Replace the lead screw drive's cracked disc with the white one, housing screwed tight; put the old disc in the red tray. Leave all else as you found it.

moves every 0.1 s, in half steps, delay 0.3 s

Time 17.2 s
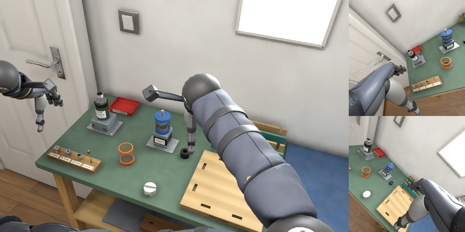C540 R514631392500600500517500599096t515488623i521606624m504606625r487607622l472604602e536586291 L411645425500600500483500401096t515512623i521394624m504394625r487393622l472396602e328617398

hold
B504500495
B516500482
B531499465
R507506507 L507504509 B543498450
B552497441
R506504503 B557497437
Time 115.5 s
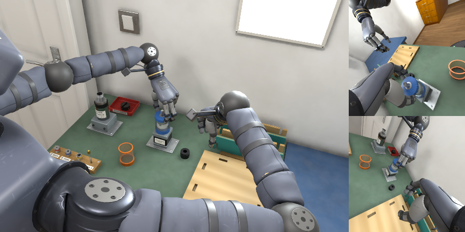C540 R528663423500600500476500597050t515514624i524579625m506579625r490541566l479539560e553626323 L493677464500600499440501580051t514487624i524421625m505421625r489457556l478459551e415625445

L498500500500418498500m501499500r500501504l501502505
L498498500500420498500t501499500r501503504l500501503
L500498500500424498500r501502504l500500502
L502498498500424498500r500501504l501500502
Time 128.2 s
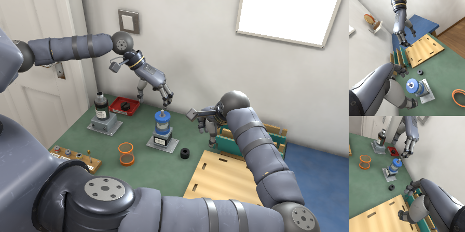C540 R528663423500600500476500597050t515514624i524579625m506579625r490541566l479539560e553626323 L483658461500600500404500528072t515497625i524410626m506410625r490459564l478461557e385615457

L488488495l500500501e486494501
L496498498e498498498
Le500498500
hold
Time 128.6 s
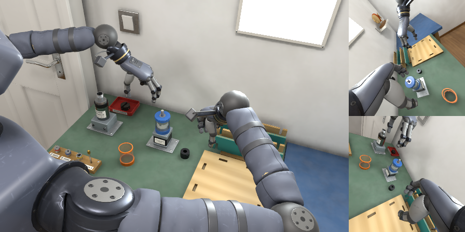C540 R528663423500600500476500597050t515514624i524579625m506579625r490541566l479539560e553626323 L475651458501600501402500519072t515497625i524409626m506410625r490459566l479461559e374610458

hold
hold
hold
hold
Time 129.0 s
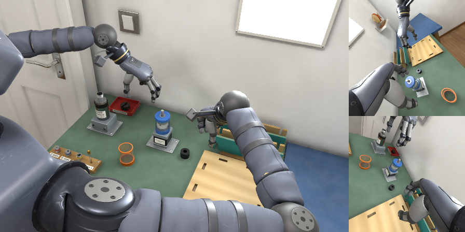C540 R528663423500600500476500597050t515514624i524579625m506579625r490541566l479539560e553626323 L475651458500600500402500519072t515497625i524409626m506410625r490459566l479461560e373610458

hold
hold
hold
hold
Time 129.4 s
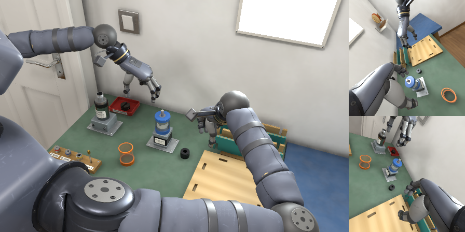C540 R528663423500600500476500597050t515514624i524579625m506579625r490541566l479539560e553626323 L475652458500600500402500520072t515497625i524409626m506410625r490459566l479461560e373610458

hold
hold
hold
hold
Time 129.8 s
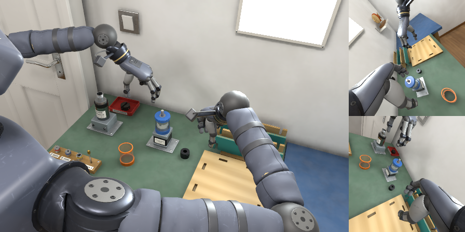C540 R528663423500600500476500597050t515514624i524579625m506579625r490541566l479539560e553626323 L475652458500600500402500520072t515497625i524409626m506410625r490459566l479461560e373610458

done
